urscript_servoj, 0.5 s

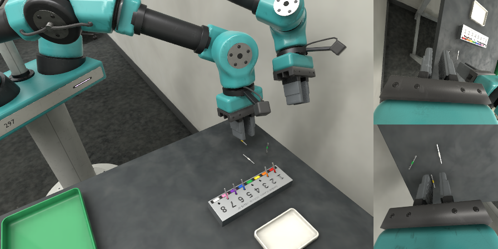R joints -27 80 43 -35 61 71, 827 96 53, 25 -12 -96, -47 -88 -1, 17. L joints 1 68 37 19 51 -33, 911 214 103, 43 -52 -73, -40 -84 37, 17. Camera 995 -351 467, -46 62 -64, 83 56 -6
servoj([-0.4642, 1.3887, 0.7583, -0.6153, 1.0594, 1.2351]) # right
rq_move(209) # right
servoj([0.0230, 1.1818, 0.6380, 0.3283, 0.8932, -0.5678]) # left
rq_move(209) # left

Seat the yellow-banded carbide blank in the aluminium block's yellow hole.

servoj([-0.4738, 1.4471, 0.6821, -0.6515, 1.0753, 1.2224]) # right
servoj([0.0227, 1.1817, 0.6396, 0.3268, 0.8913, -0.5665]) # left
